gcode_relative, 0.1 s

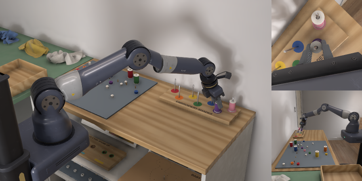R 698 -399 60, 32 -20 -93, -53 -85 0, 29. Base. Camera -700 -991 1009, 69 52 -51, 59 -80 -3

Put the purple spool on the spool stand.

G91 G1 X0.0 Y0.0 Z0.0 A0.0 B0.0 C0.0 S40.9
